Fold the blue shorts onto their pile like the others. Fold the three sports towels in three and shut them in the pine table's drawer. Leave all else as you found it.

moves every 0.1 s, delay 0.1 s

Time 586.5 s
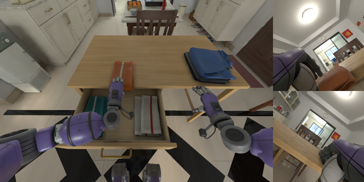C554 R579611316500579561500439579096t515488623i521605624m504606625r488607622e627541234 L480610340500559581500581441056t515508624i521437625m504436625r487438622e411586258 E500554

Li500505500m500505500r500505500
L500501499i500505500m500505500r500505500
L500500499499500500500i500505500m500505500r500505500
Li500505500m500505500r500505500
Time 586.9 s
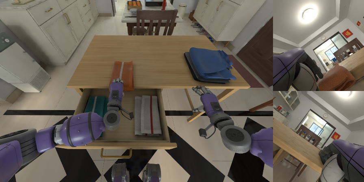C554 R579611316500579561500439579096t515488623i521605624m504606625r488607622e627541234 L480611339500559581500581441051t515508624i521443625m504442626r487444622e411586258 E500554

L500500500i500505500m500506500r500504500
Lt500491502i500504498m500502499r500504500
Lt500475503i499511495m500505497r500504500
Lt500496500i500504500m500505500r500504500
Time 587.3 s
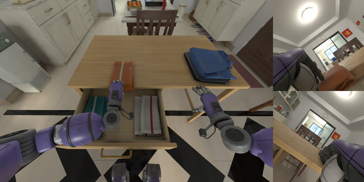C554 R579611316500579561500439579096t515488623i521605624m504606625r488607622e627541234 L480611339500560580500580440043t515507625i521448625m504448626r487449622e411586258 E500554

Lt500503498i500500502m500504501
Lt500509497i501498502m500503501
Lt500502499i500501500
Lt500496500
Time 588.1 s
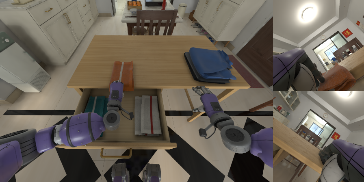C554 R579611316500579561500439579096t515488623i521605624m504606625r488607622e627541234 L480611339500560580500580440027t515496624i521453625m504453625r487453622e411586258 E500554

Lt500485500
Lt500483500
Lt500485500
Lt500487500
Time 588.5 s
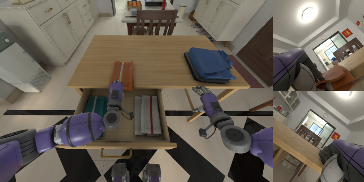C554 R579611316500579561500439579096t515488623i521605624m504606625r488607622e627541234 L480611339500560580500580440015t515483625i521453625m504453625r487453622e411586258 E500554

Lt500489500
Lt500489500
Lt500492499
Lt502476492i499511495m501507496
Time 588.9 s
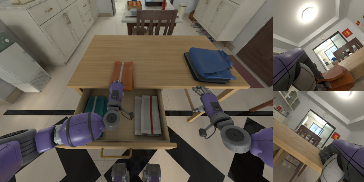C554 R579611316500579561500439579096t515488623i521605624m504606625r488607622e627541234 L480611339500560580500580440006t515473626i521451625m504452626r487453622e411586258 E500554

Lt504461482i497521489m502512493
Lt506453474i496527485m502515491
L500501498t506454475i496526485
L499502496m503513492
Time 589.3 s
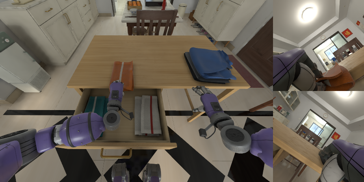C554 R579611316500579561500439579096t515488623i521605624m504606625r488607622e627541234 L480611339500560580500580440001t516468625i522452625m502453625r487453622e411586258 E500554

L499503493t506454475
L499504491m502514492e497500498
L500504491
L500504493
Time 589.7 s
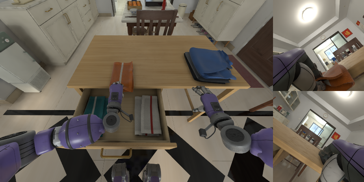C554 R579611315500579561500439579096t515488623i521605624m504606625r488607622e627541234 L480612336500560580500580440001t516468625i521452625m504452626r487453622e410586257 E500554

L500502496
hold
hold
hold
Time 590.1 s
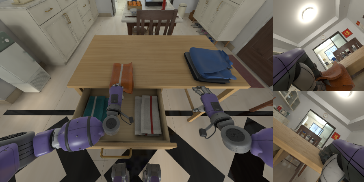C554 R579611315500579561500439579096t515488623i521605624m504606625r488607622e627541234 L480612334500560580500580440001t516467625i521451625m504452626r487453622e410586256 E500554

hold
hold
Lt504462482i497520490m501510494r500498500
Lt501478493i499505497m500500497r500494500
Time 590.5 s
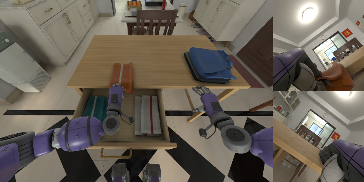C554 R579611315500579561500439579096t515488623i521605624m504606625r488607622e627541234 L480612334500560580500580440001t516467625i521451625m504452626r487453622e410586256 E500554

Lt500493499i500491501m499493499r500492500
Lt499495500i499493500m498493499r500492500
Lt499496499i499495499m499495499
Li500497499m500496500r500497500
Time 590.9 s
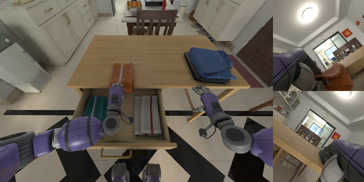C554 R579611315500579561500439579096t515488623i521605624m504606625r488607622e627541234 L480612334500560580500580440006t515465625i521443626m504444625r487445622e410587256 E500554

L500500501t500500499i500496499m500495500r500496500
Lm500495500
L500499501t500501500m500497500
Lt500504500i500498500m500498500r500496500
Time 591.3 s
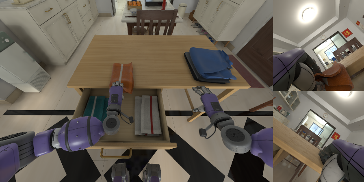C554 R579611315500579561500439579096t515488623i521605624m504606625r488607622e627541234 L480612335500560580500580440010t515464624i521439625m504439625r487441622e410587256 E500554

Lt500504500
Lt500504500i500498501m500499500r500497500
Lt500505500i500496500m500497500r500496500
L500500501i500497500
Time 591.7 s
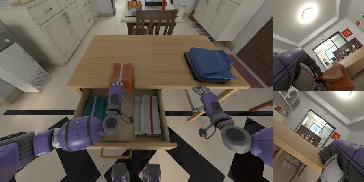C554 R579611315500579561500439579096t515488623i521605624m504606625r488607622e627541234 L480612335500560580500580440017t515469624i521437625m504437625r487437622e410586256 E500554

Li500498500
Lt500502500i500498500m500498500r500498500
Lt500504500i500497500m500496500r500496500
L500499500t500503500i500497500
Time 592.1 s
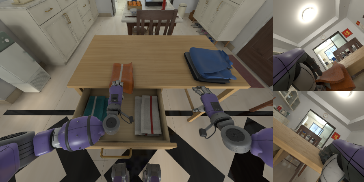C554 R579611315500579561500439579096t515488623i521605624m504606625r488607622e627541234 L480612335500560580500580440024t515473624i521434625m504434625r487433622e410586256 E500554

hold
Lt500502500i500498500m500498500r500498500
L500500499t500504500i500496500m500497500r500497500
Lt500503500i500498500m500498500r500498500
L500500497t500506500i500495500m500495500r500495500
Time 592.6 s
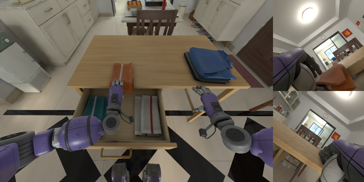C554 R579611315500579561500439579096t515488623i521605624m504606625r488607622e627541234 L480612335500560580500580440032t515476624i521430625m504430625r487429622e410586256 E500554

L500500495t501502500i500498500m500498500r500498500
L500500494500501500500t501507500i500493500m500493500r500493500
L500500493t500502500i500498500m500498500r500498500
L500500493t500507500i500493500m500493500r500493500
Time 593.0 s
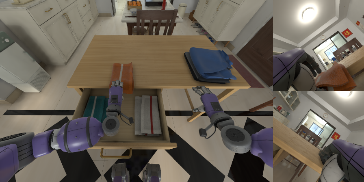C554 R579611315500579561500439579096t515488623i521605624m504606625r488607622e627541234 L480612333500560580500580440041t515481624i521425625m504425625r487425622e409586256 E500554

L500500494t500502500i500498500m500499500r500498500
L500500496t500507500i500493500m500493500r500493500
L500500497t500501500i500499500m500499500r500499500
L500501498t500506500i500494500m500493500r500494500
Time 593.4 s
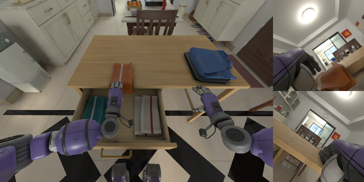C554 R579611315500579561500439579096t515488623i521605624m504606625r488607622e627541234 L480612331501560580500580440051t515486624i521420625m504420625r487419622e409587254 E500554

L500502499t500501500i500499500m500499500r500499500
L500504500501500500500t500507500i500493500m500493500r500493500
L500505501t500501500i500499500m500499500r500499500
L500506502501500500500t500507500i500494500m500494500r500494500
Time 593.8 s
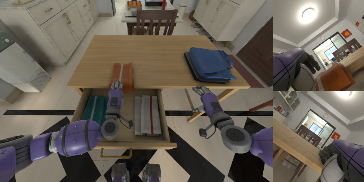C554 R579611315500579561500439579096t515488623i521605624m504606625r488607622e627541234 L480612330501560580500580440060t515491624i521415625m504415625r487415622e409587254 E500554

L500506503501500500500t500502500i500499500m500499500r500499500
L500507503501500500500t500507500i500493500m501493500r500493500
L500507503501500500500t500501500i500499500m501499500r500499500
L500506504501500500500t500506500i500494500m500494500r500494500
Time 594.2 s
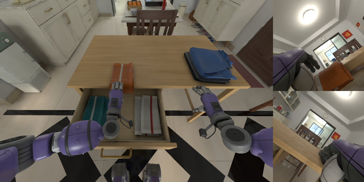C554 R579611315500579561500439579096t515488623i521605624m504606625r488607622e627541234 L480615332501558581500581442070t515496624i521411625m504411625r487410622e410588254 E500554

L500505505501500500500t500502500i500498500m500498500r500498500
L500504508t500507500i500493500m500493500r500493500e503499506
L500503512t500503500i500497500m500498500r501498500e503498508
L500502512t500507500i500494500m500493500r501493500
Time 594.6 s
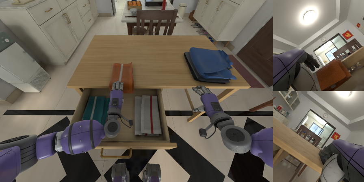C554 R579611315500579561500439579096t515488623i521605624m504606625r488607622e627541234 L480617334501557582500582443080t515501624i521405625m504406626r487405622e411588255 E500554

L500501510t500509499i500491499m500490500r500491500
L500500506i500493499
Li500495499r500495499
L500500500
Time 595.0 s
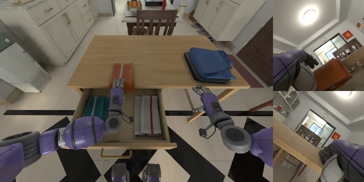C554 R579611315500579561500439579096t515488623i521605624m504606625r488607622e627541234 L480618338501557582500582443096t515511623i521395624m504395626r487395622e412588257 E500554

hold
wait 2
L500501503501500500500
L500502507
L500503512502499500500
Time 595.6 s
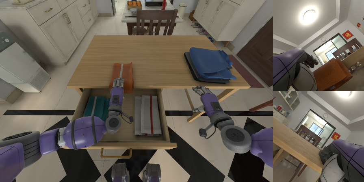C554 R579611315500579561500439579096t515488623i521605624m504606625r488607622e627541234 L480618338501557582500582443096t515512623i521394624m504394626r488394621e412588257 E500554

L500503514503499500500
L500502517
L500500518502500500500
L500499517
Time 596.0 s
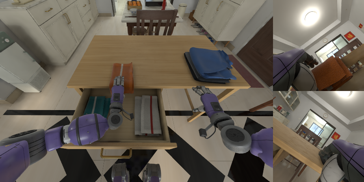C554 R579611315500579561500439579096t515488623i521605624m504606625r488607622e627541234 L480619344500554584500584446096t515512623i521394624m504394626r488394621e415589259 E500554

L500498512501500500500
L500494503e498496504
L500490494
L500487490
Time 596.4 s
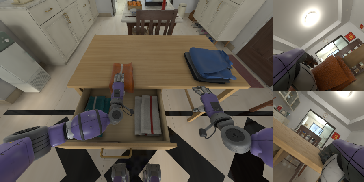C554 R579611315500579561500439579096t515488623i521605624m504606625r488607622e627541234 L480618349500553585500585447096t515512623i521394624m504394626r488394621e416588261 E500554

L500486491
L500485494499500500500
L500484496
L500484499499500500500
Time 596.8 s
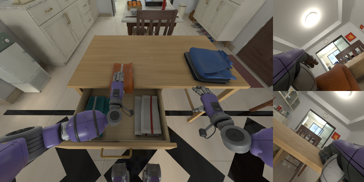C554 R579611315500579561500439579096t515488623i521605624m504606625r488607622e627541234 L480612345500554584500584446096t515512623i521394624m504394626r488394621e413587260 E500554

L500484500498500500500
L500488502
L500491502e497495505
hold
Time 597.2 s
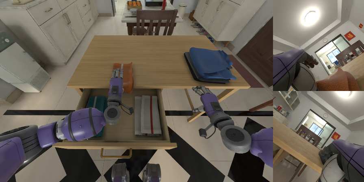C554 R579611315500579561500439579096t515488623i521605624m504606625r488607622e627541234 L480606345500556583500583444096t515512623i521394624m504394626r488394621e412585261 E500554

hold
L500500500
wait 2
Lt500499501i500501501m500502500r500501500
hold
Lt500495502i500503501m500503500r500504500
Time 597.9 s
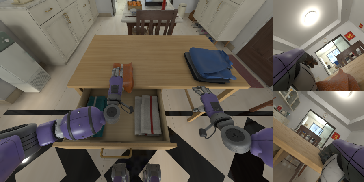C554 R579611315500579561500439579096t515488623i521605624m504606625r488607622e627541234 L480605345500555583500583445096t515512623i521395624m504394626r488394621e411584262 E500554

L500500499499500500500t501493502i500506502m500501500r500507500
Lt501485503i499512502m500504500r500508500
L500500499t500497500i500505500m500504500r500504500
Lt500498499i500501499m500504500r500504500
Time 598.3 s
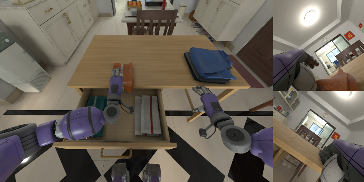C554 R579611315500579561500439579096t515488623i521605624m504606625r488607622e627541234 L480605345500556583500583444091t515505625i521402626m504397626r488401621e411584262 E500554

Lt500499499i500499499m500504500
L500500499t500497500i500503500m500504500r500505500
Lt500495500i500504500m500504500r500504500
Lt500495500i500504500m500505500r500506500
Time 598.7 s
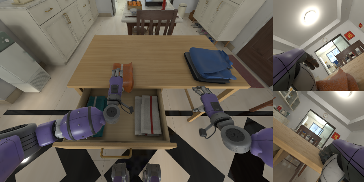C554 R579611315500579561500439579096t515488623i521605624m504606625r488607622e627541234 L480605345500556583500583444083t515502624i521405626m504402626r488405621e411584262 E500554

Lt500496500i500504500m500505500
L500500499t500496500i500504500m500507500r500506500
Lt500495500i500504500
Li500504500m500505500r500505500
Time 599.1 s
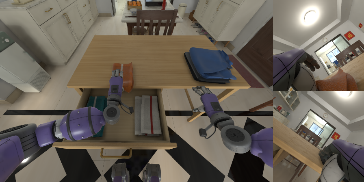C554 R579611315500579561500439579096t515488623i521605624m504606625r488607622e627541234 L480605344500556583500583444073t515497624i521410626m504408626r488411621e411584262 E500554

Lt500496500i500504500m500505500r500505500
L500501500t500496500i500507500m500505500r500505500
L500501499499500500500t500496500i500504500m500505500r500505500
Lt500493500i500506500m500505500r500505500
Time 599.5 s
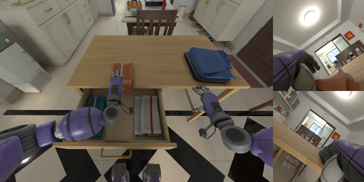C554 R579611315500579561500439579096t515488623i521605624m504606625r488607622e627541234 L480605344500556583500583444062t515492624i521415626m504415626r488417621e411584261 E500554

L500501499t500496500i500505500m500505500r500505500
Lt500493500i500505500m500505500r500505500
Lt500496500i500505500m500505500r500505500
L500501500t500493500i500506500m500505500r500505500
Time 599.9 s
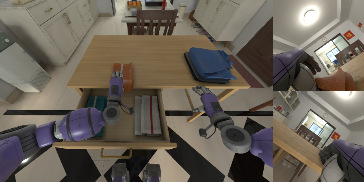C554 R579611315500579561500439579096t515488623i521605624m504606625r488607622e627541234 L480606344500557582500582443050t515486624i521422626m504421626r488423621e411585261 E500554

Lt500491500i500506500m500505500r500504500
L500502499t500493500i500506500m500506500r500504500
Li500506500m500506500r500504500
L500502499t500496500i500506500m500506500r500504500
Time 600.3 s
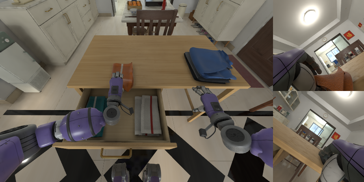C554 R579611315500579561500439579096t515488623i521605624m504606625r488607622e627541234 L480606344500557582500582443034t515478625i521429626m504427626r488429621e411585261 E500554

Lt500496500i500506500m500506500r500504500
L500502499499500500500t500493500i500506500m500506500r500504500
Li500506500m500506500r500504500
L500502500t499495500i500506500m500506500r500504500
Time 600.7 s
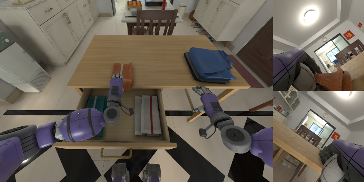C554 R579611315500579561500439579096t515488623i521605624m504606625r488607622e627541234 L480607343500557582500582443023t516473625i521436626m504435626r488434621e411585261 E500554

L500502500t499495500i500506500m500506500r500504500
Lt500495500i500507500m500506500r500504500
L500501499t500494499i500507499m500506499r500504500
L500501500t500493499i500508499m500506499r500504500
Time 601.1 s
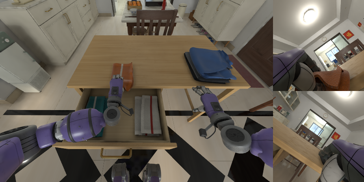C554 R579611315500579561500439579096t515488623i521605624m504606625r488607622e627541234 L480608343500558582500582442012t515469625i521442626m504441626r488438621e411585261 E500554

L500501500t500494499i500508498m500507499r500504500
Lt500497499i500508498r500504500
Li500504499m500507499r500504500
Lm500507499r500505500
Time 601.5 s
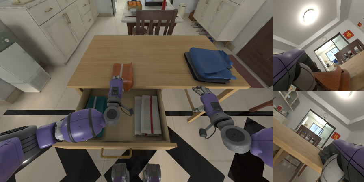C554 R579611315500579561500439579096t515488623i521605624m504606625r488607622e627541234 L480608343500558582500582442008t515469626i521446626m504446627r488443621e411585261 E500554

Lt500487497i499507498m500504498r500507500
Lt502470489i498517493m500508495r500507500
Lt505455478i497525487m501512492
Lt506452474i498528485m501514491
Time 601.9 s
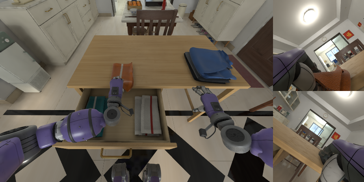C554 R579611315500579561500439579096t515488623i521605624m504606625r488607622e627541234 L480608343500558582500582442006t515469625i520448626m504448626r488450622e411585261 E500554

hold
Lt506455475
hold
Lm499515492
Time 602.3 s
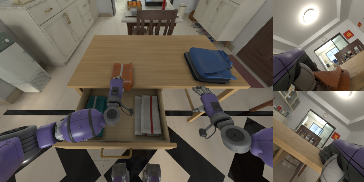C554 R579611315500579561500439579096t515488623i521605624m504606625r488607622e627541234 L480608343500558582500582442003t516466625i521448626m507448626r488451622e411585261 E500554

hold
Lt506455475i497529485
Lm504515492
L500500499t506454474
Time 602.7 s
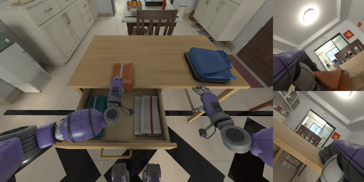C554 R579611315500579561500439579096t515488623i521605624m504606625r488607622e627541234 L480608343500558582500582442002t515466625i521448626m501449626r488452622e411585261 E500554

L500501495498500500500i497530484
L500502490496500500500
L499502485494500500500
L498503481492500500500
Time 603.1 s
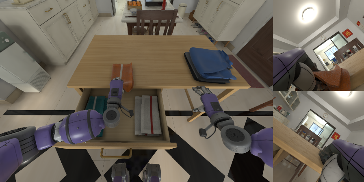C554 R579611315500579561500439579096t515488623i521605624m504606625r488607622e627541234 L480608340500560580500580440002t515466625i521448626m503449626r488452622e410585260 E500554

L499504479491500500500e492497494
L500504478491500500500e493497495
L499505478491500500500
L499505479491500500500
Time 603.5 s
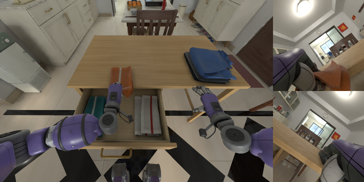C554 R579611315500579561500439579096t515488623i521605624m504606625r488607622e627541234 L479610332500569572500572431002t515466625i521448626m503449626r488452622e408584257 E500554

L500505479491500500500
L500505479490500500500t506453474
L500505479488500500500
L500505480488500500500m502515492e496497499
